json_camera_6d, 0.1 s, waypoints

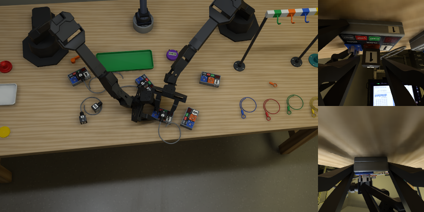R -16 28 1507, 74 38 56, 17 -90 40, 56. L 18 34 1468, -26 93 26, 95 29 -7, 42. Camera 1412, 7 -40 -92
{"right": {"position": [-0.016, 0.028, 1.507], "rotation": [-0.654, 0.203, 0.729, 0.167, -0.901, 0.401], "gripper": 0.056}, "left": {"position": [0.018, 0.034, 1.468], "rotation": [0.143, -0.231, 0.962, 0.954, 0.291, -0.072], "gripper": 0.042}}

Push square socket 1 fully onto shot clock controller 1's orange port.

{"right": {"position": [-0.016, 0.028, 1.506], "rotation": [-0.654, 0.203, 0.728, 0.167, -0.901, 0.401], "gripper": 0.051}, "left": {"position": [0.019, 0.033, 1.465], "rotation": [0.151, -0.244, 0.958, 0.955, 0.287, -0.077], "gripper": 0.042}}
